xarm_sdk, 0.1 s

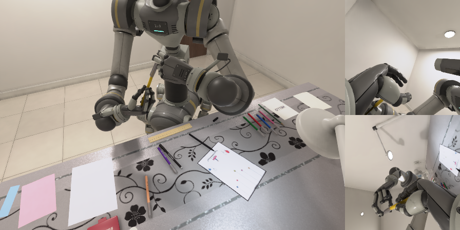R 585 112 291, -47 29 83, 8 96 -29, 1, tips 12 31 105, 20 43 105, 5 47 105, -9 35 51, -18 34 46. L 526 154 376, -70 -69 -18, -55 68 -48, 22, tips 13 -22 104, 20 -57 105, 5 -57 105, -8 -34 55, -18 -33 50. Camera 981 363 605, -68 -28 -67, -37 93 -2
right.set_servo_cartesian([585.4, 112.4, 291.2, -18.9, -28.3, 4.6])
right.set_gripper_position(10)
right.move_thumb(12.3, 31.3, 104.6)
right.move_index(20.0, 43.3, 105.4)
right.move_middle(4.7, 46.5, 105.4)
right.move_ring(-8.8, 34.8, 50.7)
right.move_little(-18.1, 33.8, 46.4)
left.set_servo_cartesian([525.7, 154.4, 375.8, -110.4, -59.3, 152.2])
left.set_gripper_position(236)
left.move_thumb(13.0, -22.0, 104.2)
left.move_index(20.1, -56.9, 105.3)
left.move_middle(5.0, -57.0, 105.5)
left.move_ring(-7.9, -33.7, 54.9)
left.move_little(-18.0, -32.8, 49.8)

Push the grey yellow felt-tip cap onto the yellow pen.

right.set_servo_cartesian([585.3, 112.4, 291.4, -18.9, -28.3, 4.6])
right.set_gripper_position(0)
right.move_thumb(12.1, 35.2, 103.5)
right.move_index(20.0, 41.9, 105.3)
right.move_middle(5.2, 43.6, 103.9)
right.move_ring(-8.9, 35.0, 50.4)
right.move_little(-17.8, 33.8, 46.5)
left.set_servo_cartesian([527.6, 153.9, 367.7, -110.5, -59.3, 152.1])
left.set_gripper_position(238)
left.move_thumb(13.1, -21.7, 104.7)
left.move_index(20.1, -56.8, 105.3)
left.move_middle(5.0, -56.2, 105.4)
left.move_ring(-8.0, -33.7, 54.5)
left.move_little(-17.8, -32.6, 49.7)
